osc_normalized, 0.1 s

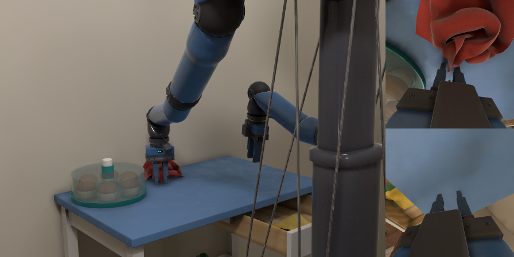R 451 -200 914, 13 -1 -99, 96 -26 12, 34. L 644 57 835, 0 0 -100, -40 -91 0, 21. Base. Camera -984 1012 1401, 81 -55 -20, -56 -83 -3

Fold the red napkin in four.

[0.000, 0.000, 0.000, 0.000, 0.000, 0.000, 0.28, 0.002, 0.000, -0.002, 0.000, 0.000, 0.000, 0.62, 0.000, 0.000, 0.000]
